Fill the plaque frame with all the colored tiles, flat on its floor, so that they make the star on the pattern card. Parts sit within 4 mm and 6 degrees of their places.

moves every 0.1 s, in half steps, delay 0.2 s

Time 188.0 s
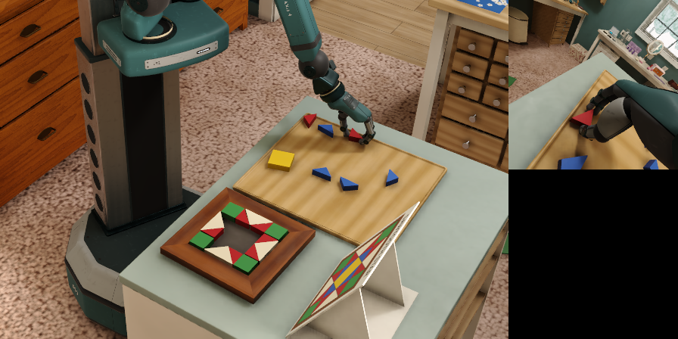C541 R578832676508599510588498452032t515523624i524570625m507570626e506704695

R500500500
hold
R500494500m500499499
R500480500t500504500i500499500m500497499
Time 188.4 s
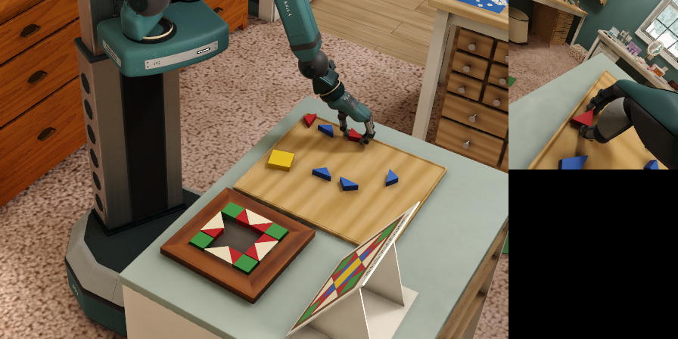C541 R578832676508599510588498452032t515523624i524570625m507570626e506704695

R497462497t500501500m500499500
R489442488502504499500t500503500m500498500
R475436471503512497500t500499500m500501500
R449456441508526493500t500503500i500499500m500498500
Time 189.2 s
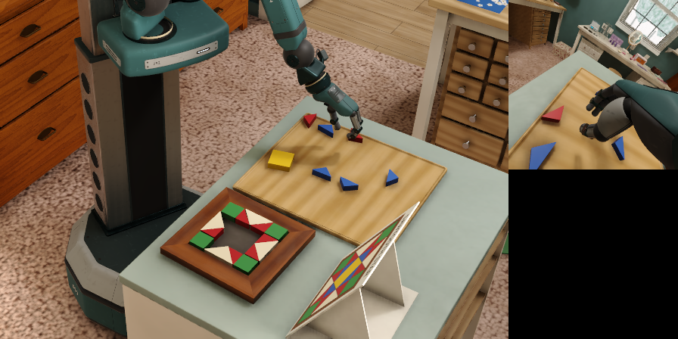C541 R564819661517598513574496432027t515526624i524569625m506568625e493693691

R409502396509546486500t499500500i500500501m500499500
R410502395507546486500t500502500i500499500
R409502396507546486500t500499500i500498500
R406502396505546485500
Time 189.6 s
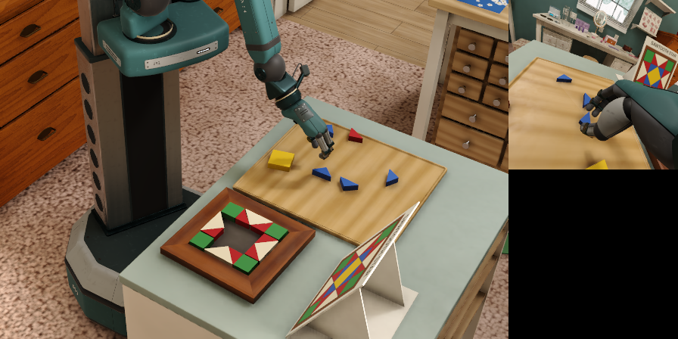C541 R548819641531595511548495412024t515528624i524568626m506566625e486692682

R406502396505546485500i500499500
R406502396505546485500
R407502398504544483500
R407504398501544483500
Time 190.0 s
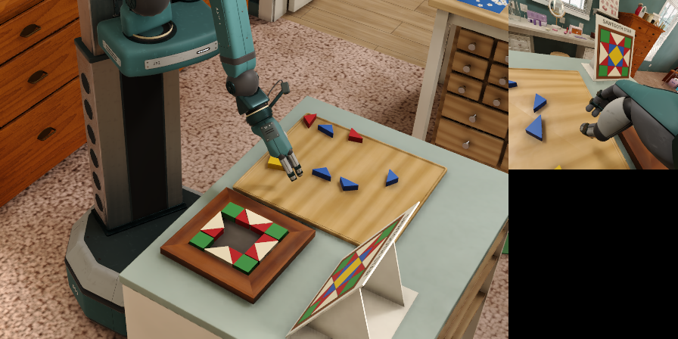C541 R530819620543590504517496401024t515528624i524566625m506566625e478693673

R407502398501542483500
R407504398501542483500
R409504399500540484500
R414514408499534487500
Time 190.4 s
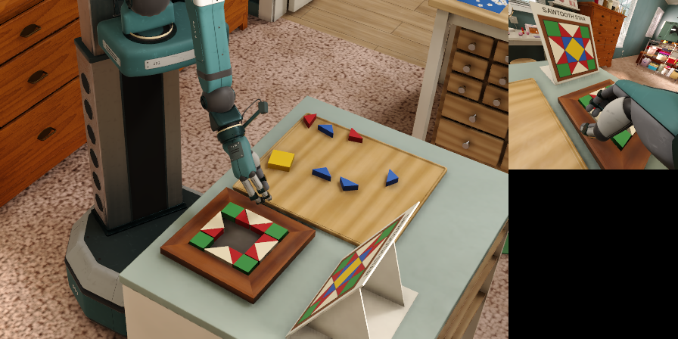C541 R514819600553584491486498401024t515528624i524566625m506566625e471697664

R426520419499524493500
R446522441499514498500
R465518464498508501500
R483510483
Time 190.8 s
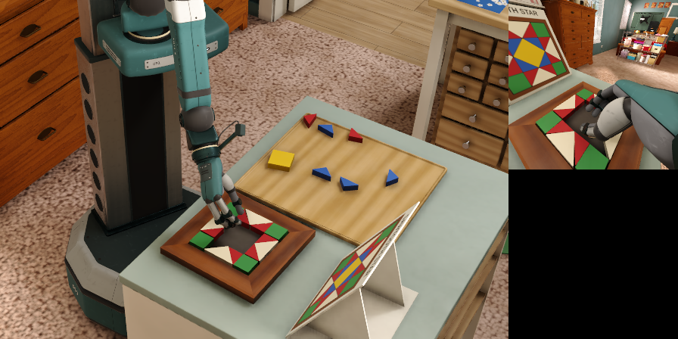C541 R499823583555581481468499405024t515528624i524566625m506566625e465702656

hold
R496500498
hold
hold
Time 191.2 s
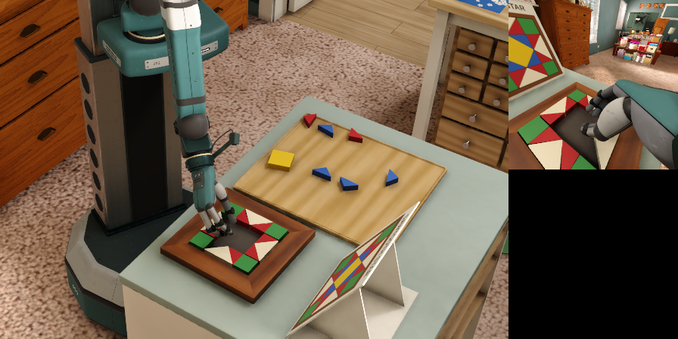C541 R498824581555581480467499405024t515528624i524566625m506566625e464703655

R504486505498498501500t500497500i500503500m500503500
R513474515500494503500t500493500i500507500m500507500
R537474542499484508500
R562484568499472514500
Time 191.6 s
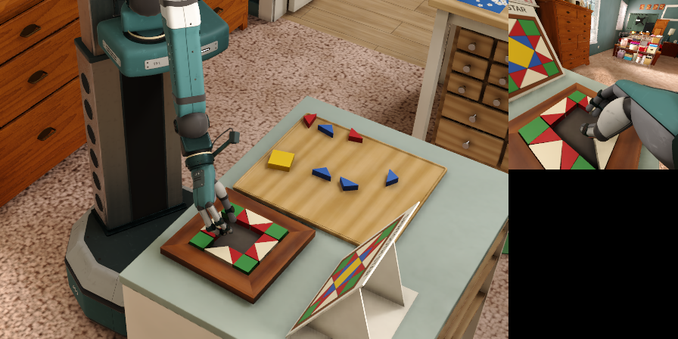C541 R499821583555581480469498405029t515525624i524569625m506569625e464701656

R579492587499464517500
R587496596499460520500
R591498601499456520500
R595500603497456518500
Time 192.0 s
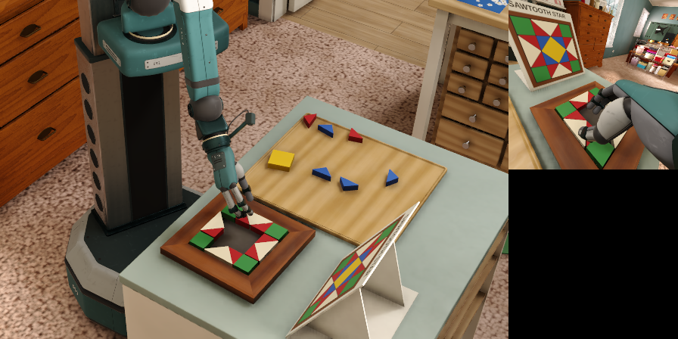C541 R514819602547588493496494400037t515521624i524573625m506573625e470696664

R597500604497454518500
R597500604497452518500
R597498604495452518500
R597498604493452517500
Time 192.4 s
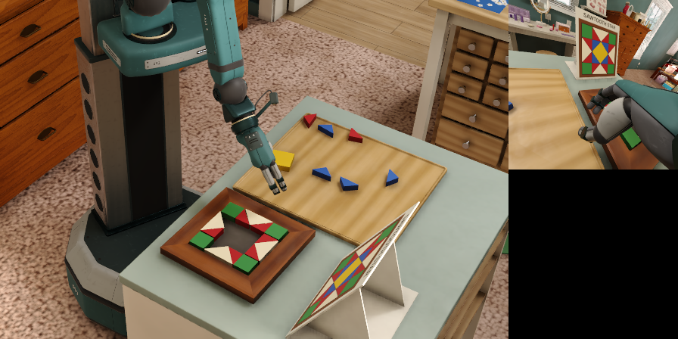C541 R532819622535594504529493405037t515521624i524573625m506573625e478693673

R597500607493450517500
R597500607493450517500
R597498607492450515500
R596498610492450515500
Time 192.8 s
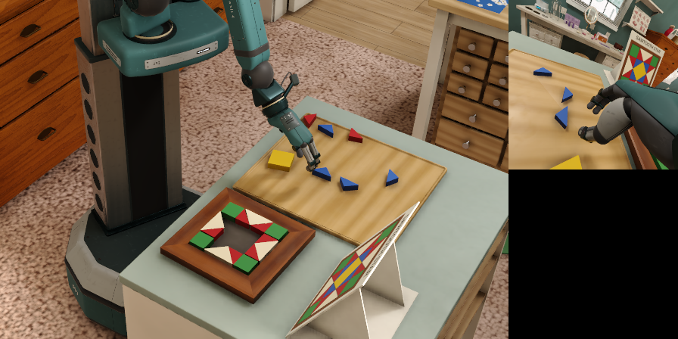C541 R547820640523597508557493418037t515521624i524573625m506573625e486692682

R595498608491452514500
R595502608492454512500
R587512602494460508500
R576522590497468505500
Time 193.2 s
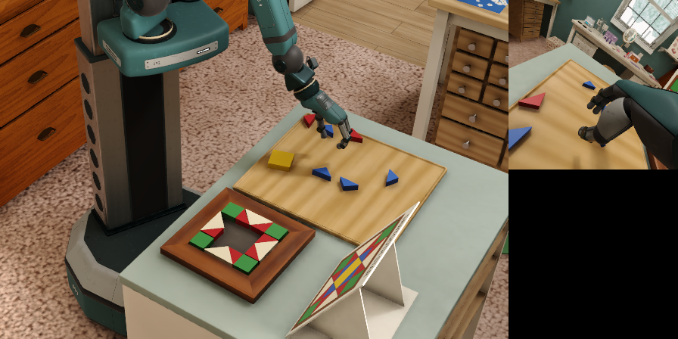C541 R567820664509599507584496445037t515521624i524573625m506573625e494693692

R557526567500480503500
R535526543
R517516522
R506506510502500499500
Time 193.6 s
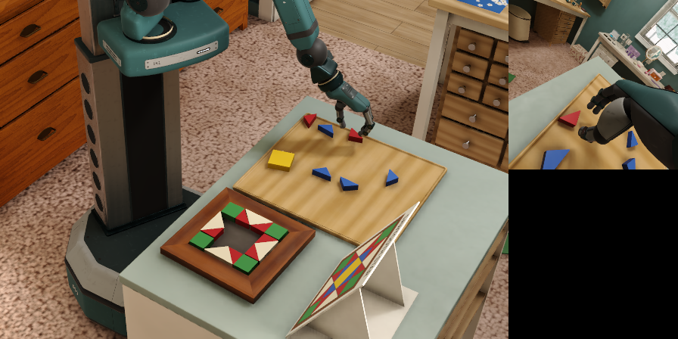C541 R577825675506600507590498456037t515521624i524573625m506573625e501698696

hold
hold
R501514502
R501528502
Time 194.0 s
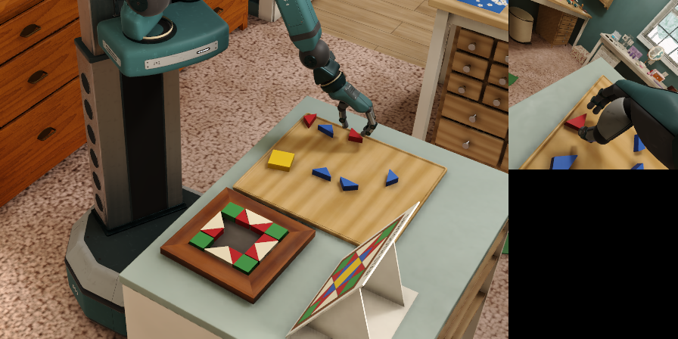C541 R577825676506600507590498456037t515521624i524573625m506573625e502699697

R501534502500498500500
R501530502t500505500i500495500m500495500
R500518500
Ri500495500
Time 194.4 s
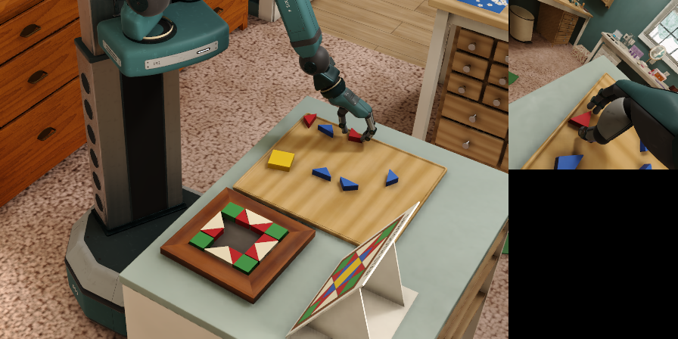C541 R577832676506600507590498456033t515523624i524571625m506571625e506703696

Rt500501500i500499500m500499500
Rt500503500i500498500m500499500
Rt500505499i499497499m500498499
R500500500
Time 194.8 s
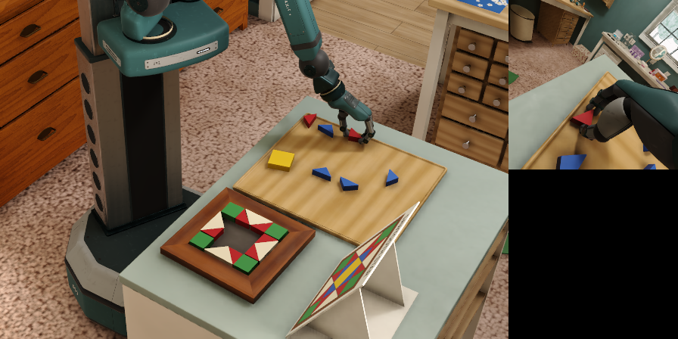C541 R577832676506600507590498456029t515525624i524569625m506569625e506704696

Rt500506499i500496499m500497499
hold
hold
R500484500t501504499m500498500
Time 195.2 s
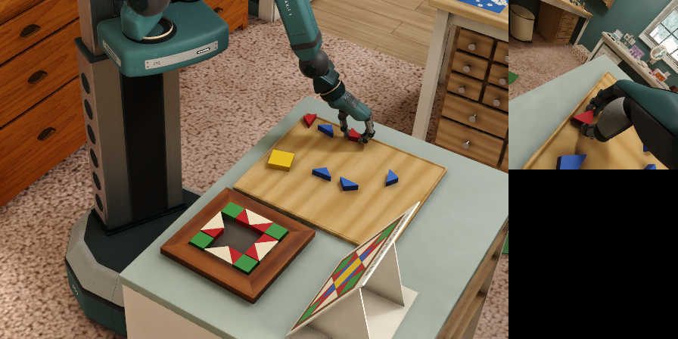C541 R577832676506600507590498456024t515528624i524567625m506566624e506704696

R499464498i499496499
R492442491502504499500
R480434477503510497500
R454450447506522495500
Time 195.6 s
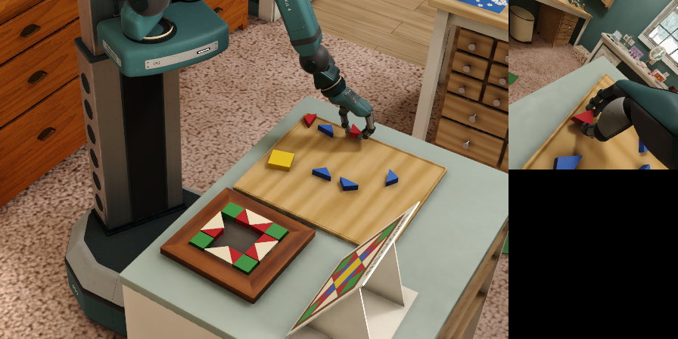C541 R577826676506600507590498456023t515528624i524567625m506566625e503699697

R430478420508534491500
R417496403509542489500
R413500398511546488500
R412500397511546488500
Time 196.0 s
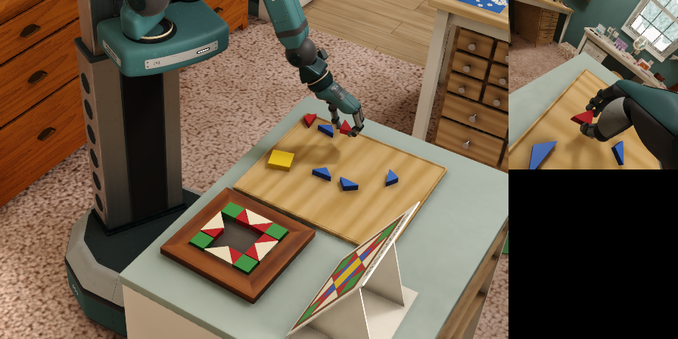C541 R565819662514598510578495437023t515528624i524567625m506565625e494693692

R409502396508546488500
R409502393508546488500
R408502395507546486500
R409502396507546486500
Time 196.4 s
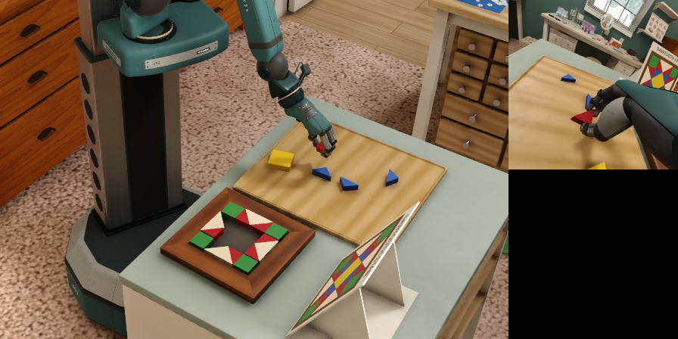C541 R546819639528595510549495413023t515528624i524567625m506565625e486692683

R407502398505546485500
R408502395505546485500
R406502396504546483500
R406502396504544483500
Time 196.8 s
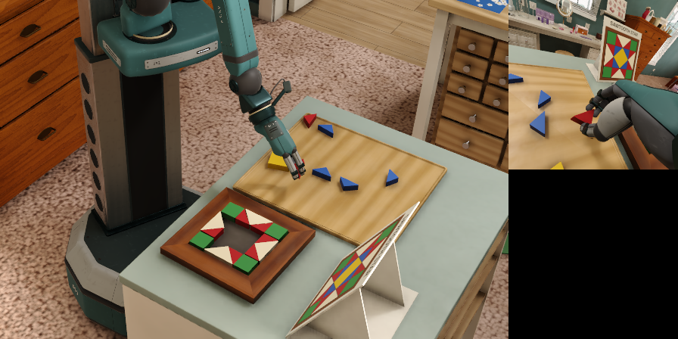C541 R529819619541591503518495402023t515528624i524567625m506565625e479693674

R407502398502544485500
R407502398502542485500
R409504399501540483500
R414512405499534487500
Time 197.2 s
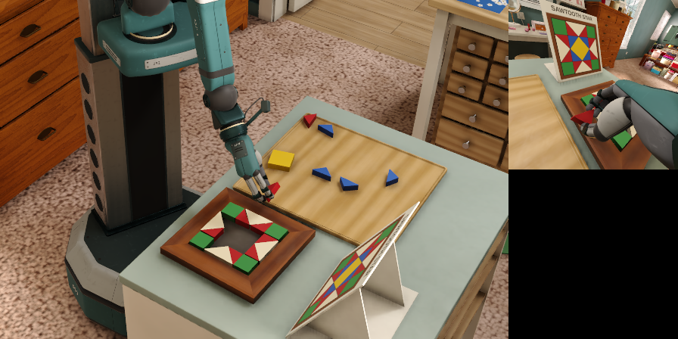C541 R512819598551586492488498401023t515528624i524567625m506565625e471696665

R423520416499526493500
R443522438497516497500
R462520459497508500500
R479514482498504501500
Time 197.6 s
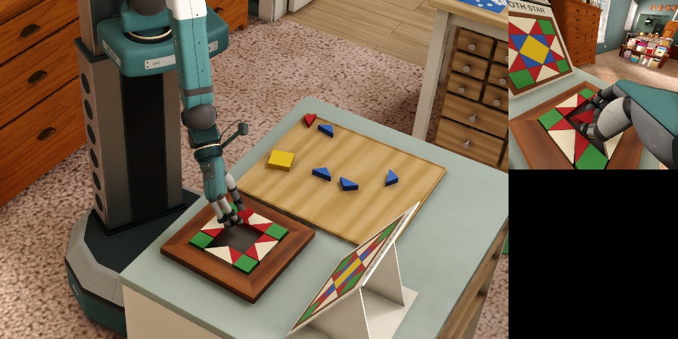C541 R500823583553583483472498404023t515528624i524567625m506565625e465701657

R491506492
hold
hold
hold
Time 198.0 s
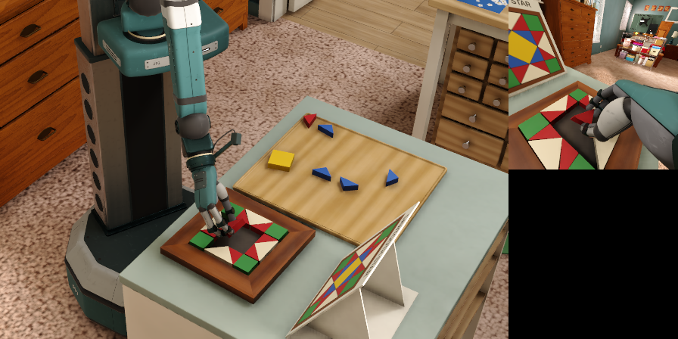C541 R498824581552583482471498404023t515528624i524567625m506565625e464703655

hold
R498510501500498503500
R500520503
R500526503501498502500
R501524502i499497500
R500516500t500501500i500499500m500499500
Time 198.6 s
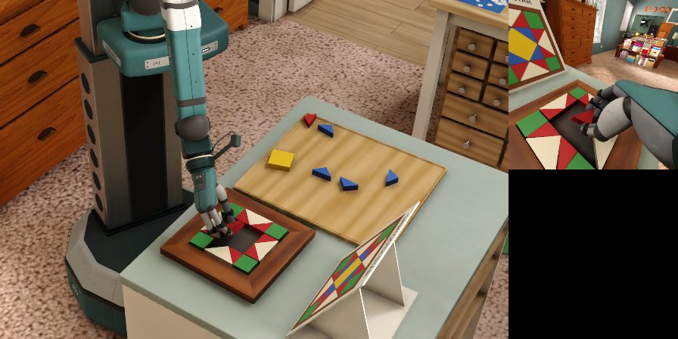C541 R498827582551584483472497404023t515528624i524567625m506565625e465705653

R500506500t500499500i500501500m500501500
Rt500497500i500503500m500503500
Rt500495500i500505500m500505500
hold
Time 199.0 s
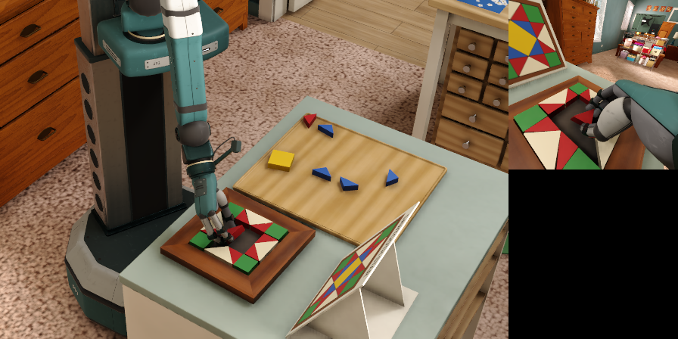C541 R498829582551584483472498404025t515527624i525568625m506566625e465707652

hold
Rm500502500
R500498500t500498500m500502500
R500486500i499501500
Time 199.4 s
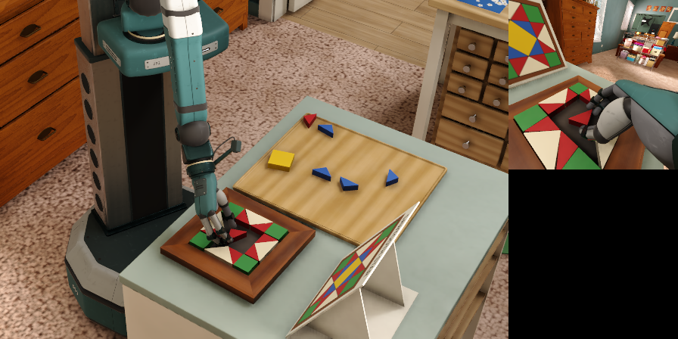C541 R498829582551584483472498404034t515523624i525572625m506571625e465707652

R500474500498498501500t500493500i499506500m500507500
R506468498496490511500t500487500i499513500m500513500
R513470494494478521500
R520480490491468529500
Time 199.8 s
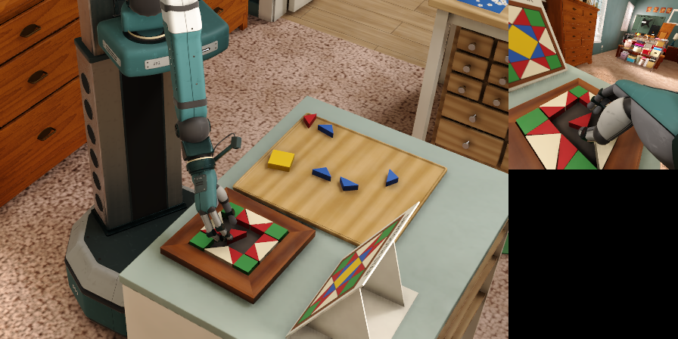C541 R499825582548586484477495403052t515514624i524581625m506580625e465704655

R523492490488462535500
R526498490488460537500
R528500489488460537500
R526500490486458536500
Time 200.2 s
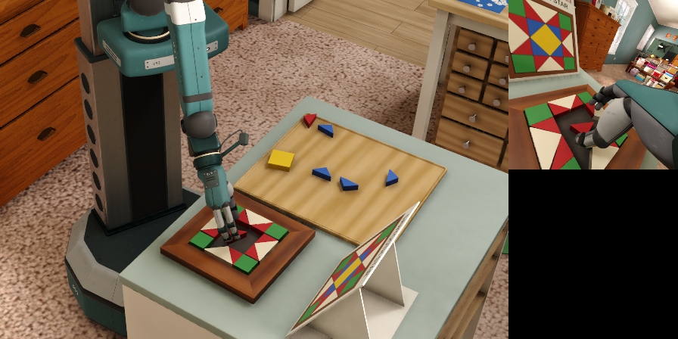C541 R503823580529595487506485401061t515509624i523585625m506585625e466702656

R525500492486460536500
R522500494488466529500
R517500495492476521500
R509500498496488511500
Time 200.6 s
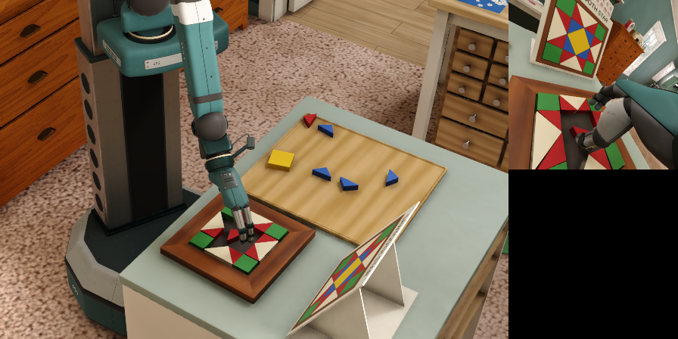C541 R506823578510598483535481408061t515509624i523585625m506585625e469704656

R504500499498496504500
hold
hold
R501508502500500500500
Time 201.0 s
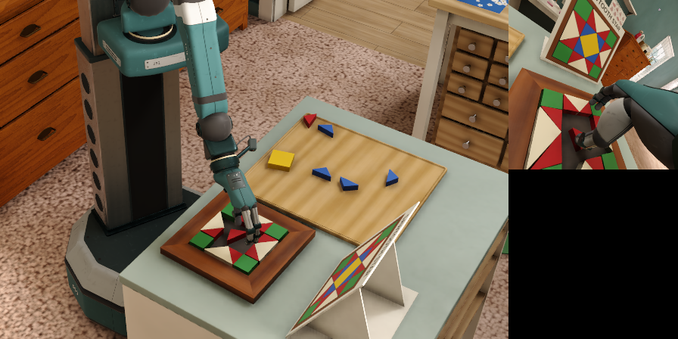C541 R507823578508598482538481410061t515509624i523585625m506585625e469704656

R504518502
R504524502
R503522500
R498512491
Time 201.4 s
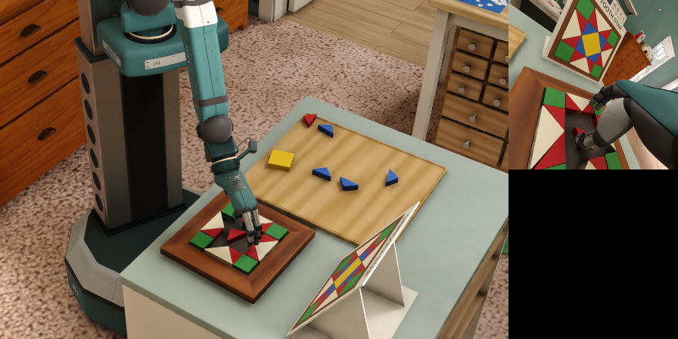C541 R508827578508598482539481410061t515509624i523585625m506585625e470706655

R493504483500502500500
R486502478500504500500
R483500475500504500500
R479500476500506500500
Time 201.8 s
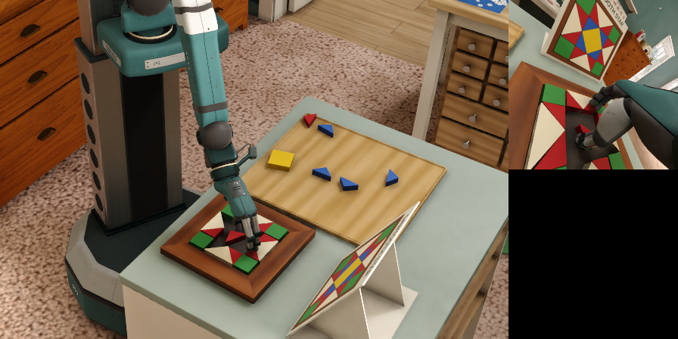C541 R506828574507598482537481409061t515509624i523585625m506585625e470708653

R475498477500506500500
R471500483500506500500
R470500484500506500500
R473500487
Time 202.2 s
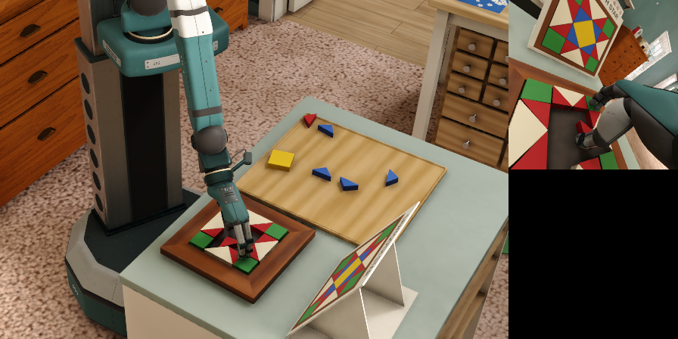C541 R502828570507598482534481408061t515509624i523585625m506585625e468709651

R476500491500504500500
R482500495
R486500496500502500500
hold
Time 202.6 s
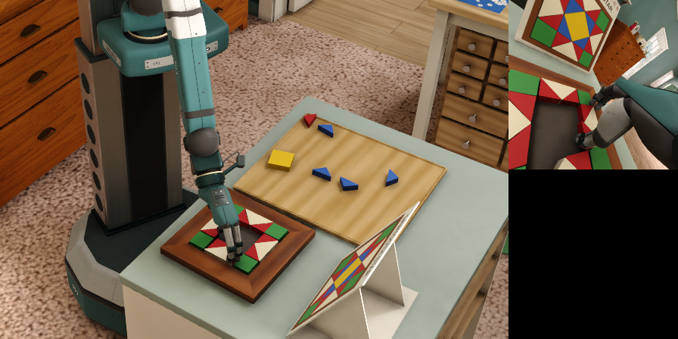C541 R497828568506598482531481407061t515509624i523585625m506585625e466709651

hold
hold
R500484503
R505468509
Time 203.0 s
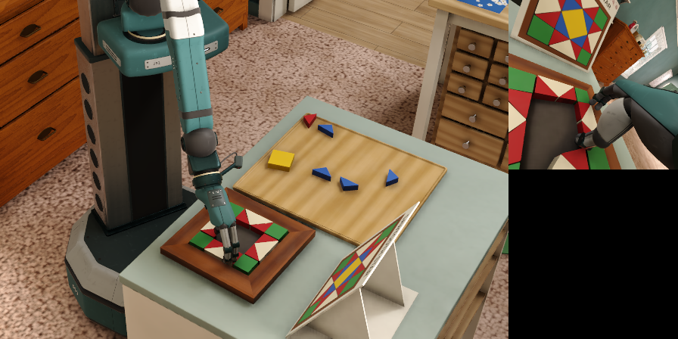C541 R496828568506598482531481407061t515509624i523585625m506585625e465709650

R516456531500496500500
R529458557500492500500
R544472586498486501500
R555488608498482501500
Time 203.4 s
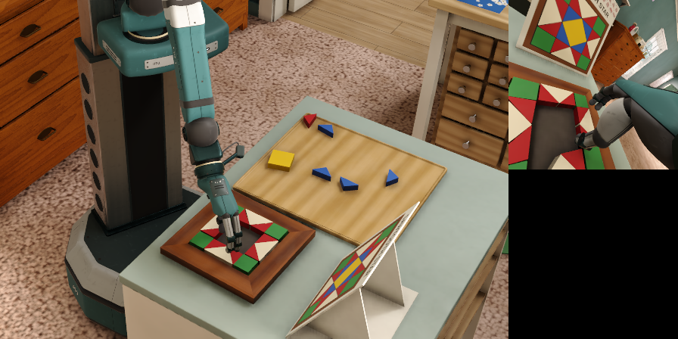C541 R500820576507598482534480408061t515509624i523585625m506585625e465702656

R560500620501478502500
R562502622501478502500
R563502620501476502500
R564500622500474500500
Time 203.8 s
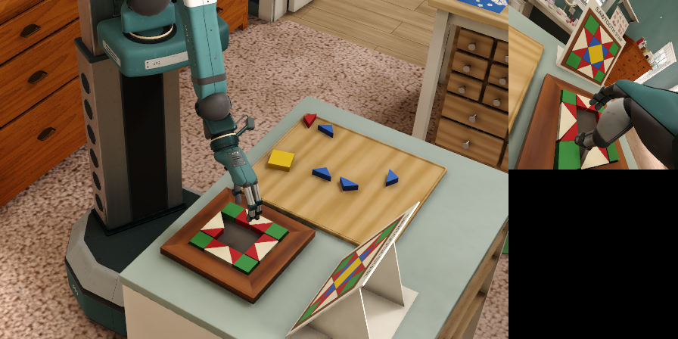C541 R511819600509598482548480415061t515509624i523585625m506585625e470695666

R564500622500474500500
R566502623500472500500
R567502622501470502500
R566502623501468502500
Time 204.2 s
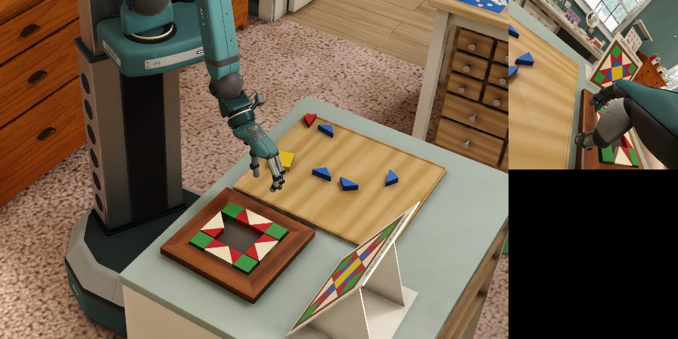C541 R523819624511598483564480425061t515509624i523585625m506585625e476691675

R564500625500468500500
R566500626500468500500
R567502625500466500500
R567502625500466500500
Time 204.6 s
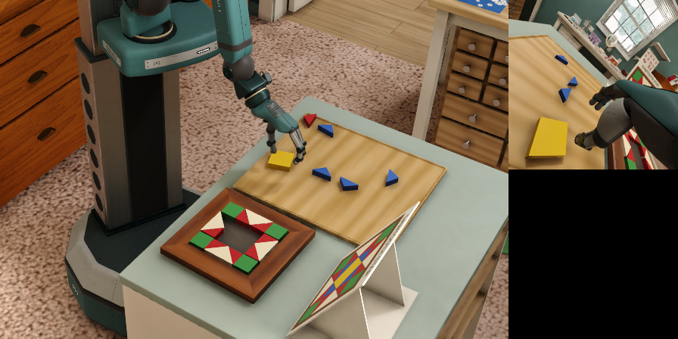C541 R534819646513598485577480439061t515509624i523585625m506585625e482689685

R566500626501464502500
R564500627501464502500
R565500629500464500500
R566504626502466499500
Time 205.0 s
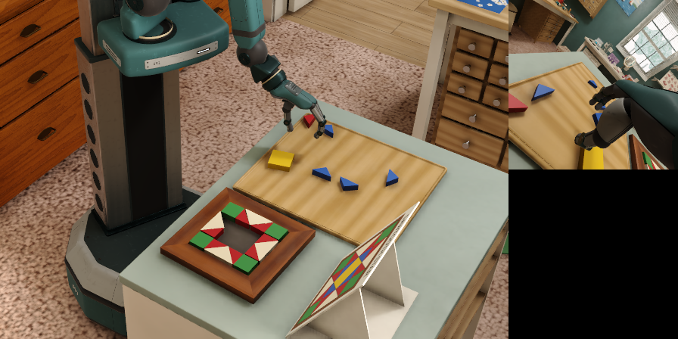C541 R546819670515598489590481460061t515509624i523585625m506585625e488688695

R560516617503470497500
R551528604506478498500
R538532576506486498500
R525528550506492498500
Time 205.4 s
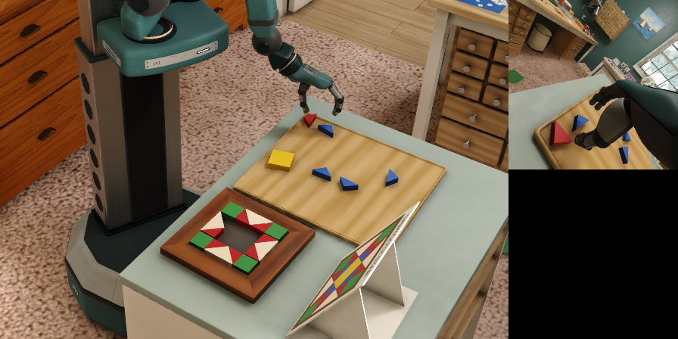C541 R557822692518598493596481479061t515509624i523585625m506585625e496691704

R512516526
hold
hold
hold
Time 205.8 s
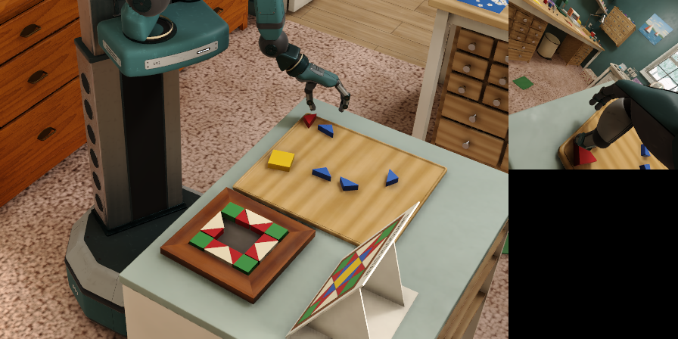C541 R561826699519598496596480482061t515509624i523585625m506585625e500695707

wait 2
R500510500
R500518500
R500524500
R502520499
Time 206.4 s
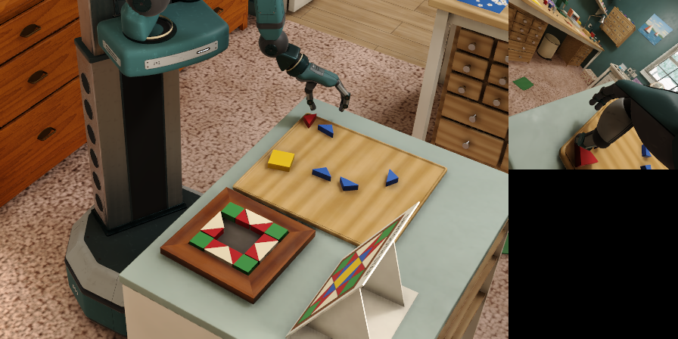C541 R561827699519598496596480482061t515509624i523585625m506585625e502696706

R505512490501502502500
R511504482501504502500
R514502477500504500500
R516502476499504498500t500500501
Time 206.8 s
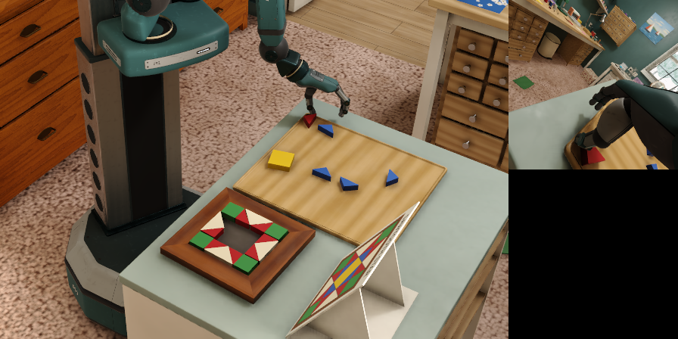C541 R562830698518598496596481480062t515508624i523585625m506585625e504698705

R511500479500504500500
R508498485
R503498492
hold
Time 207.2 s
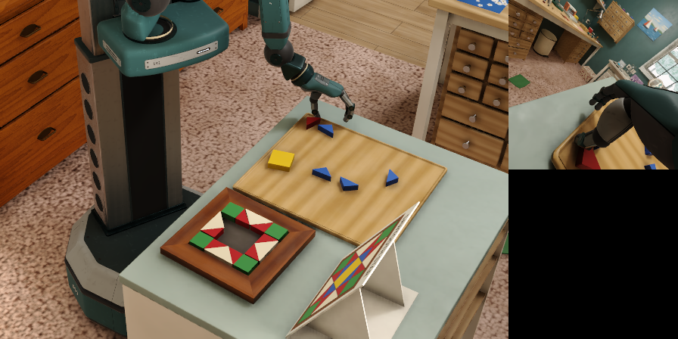C541 R564831694518598496596481478062t515508625i523585625m506585625e504699704

hold
hold
R501488502
R498474504t500504500i500494500m500494501
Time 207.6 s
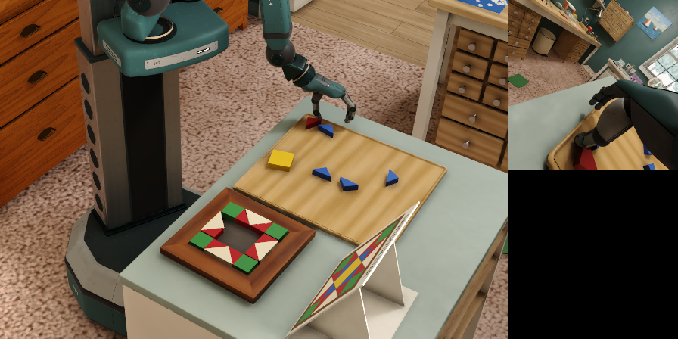C541 R565831693518598496596481478062t515508625i523585625m506585625e504699703

R487462503494492508500t500510500i500488500m500488501
R472460501488484516500
R456474499481478524500t500509500i500495500m500495500
R446496499480474526500t500503500i500498500m500498500
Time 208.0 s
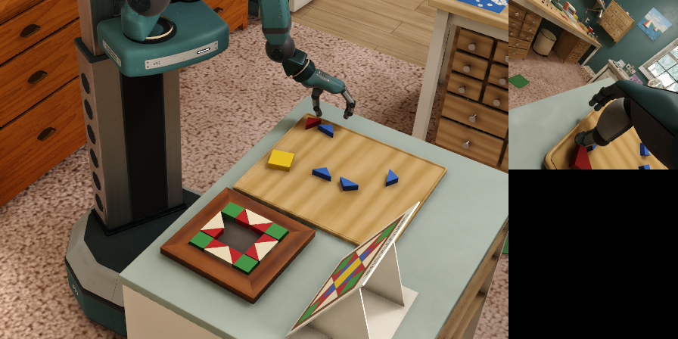C541 R562824694514599492598485484045t515515625i523576625m506575626e498693705

R452510500485480519500t500499500
R465512499494490511500t500503499i500496500m500497499
R480508499t500502500i500499500m501500500
hold
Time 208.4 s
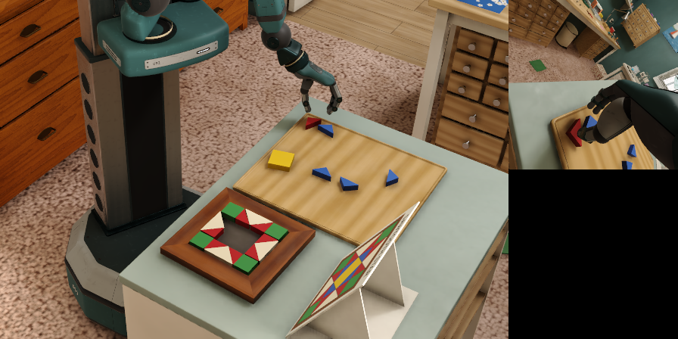C541 R552825693502599483600497498040t515518625i523573625m506573626e494690706

R499502498500500500500m500501500
hold
R500502500
R500514500
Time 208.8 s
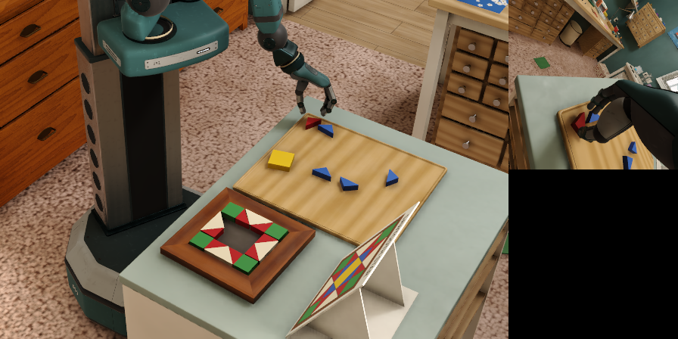C541 R551825693502598483600498498037t516520625i523573625m506573625e494690705

R500528500
R502536499
R502532499t500502499i500499500m500499500
R499520498t500506499i500498500m500498500
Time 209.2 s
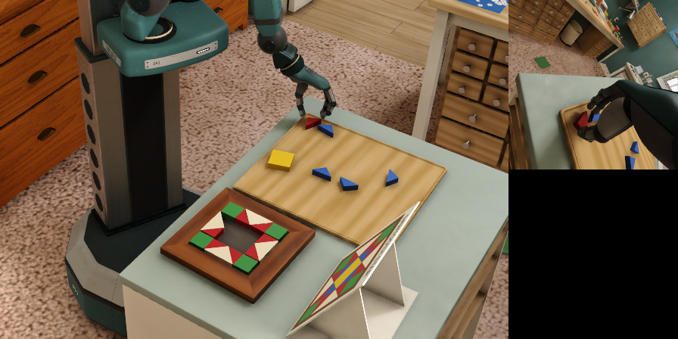C541 R551830693502599483600498498038t516520625i523573625m506573625e498693704

Rt500503500i500497500m500496500
Rt500504500i500499500m500499500
Rt499499500
Rt499500500i500499500m500499500
